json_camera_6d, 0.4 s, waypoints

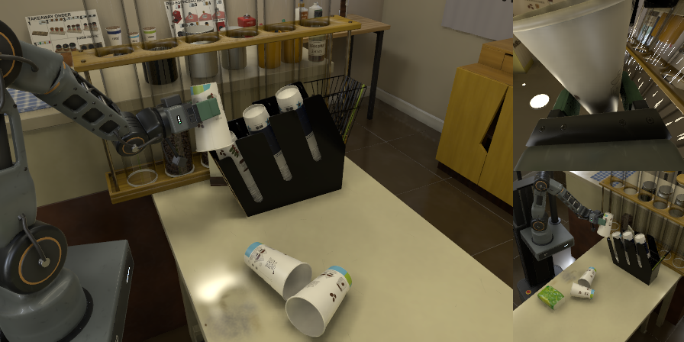R -113 -145 924, 83 -36 42, -50 -13 86, 61. Base. Camera 1567, -3 -84 -54
{"arm": {"position": [-0.113, -0.145, 0.924], "rotation": [0.253, 0.922, 0.291, -0.496, -0.134, 0.858], "gripper": 0.061}, "base": [0.000, 0.000, 0.000]}

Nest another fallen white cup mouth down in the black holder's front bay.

{"arm": {"position": [-0.126, -0.163, 0.948], "rotation": [0.352, 0.784, 0.511, -0.430, -0.349, 0.832], "gripper": 0.060}, "base": [0.000, 0.000, 0.000]}
